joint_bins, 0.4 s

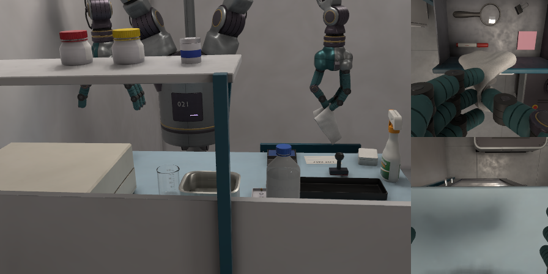R joints 4 22 5 121 -34 42 -63, 554 -224 223, 0 0 -100, 0 100 0, 202, tips 0 -119 232, 37 116 235, 0 116 235, -37 116 235. L joints 35 15 -22 120 -10 31 42, 326 642 154, 0 -2 -100, 0 -100 2, 3, tips 0 18 231, 37 -5 233, 0 -13 235, -37 -4 233. Torso joints 195. Camera 2115 396 623, -93 -15 -33, -14 99 -4

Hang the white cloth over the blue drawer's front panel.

128 128 128 128 128 128 128 255 128 128 128 128 128 128 128 128 128 128 128 128 135 132 129 125 133 126 119 0 128 128 128 128 128 128 128 128 128 128 128 128 128
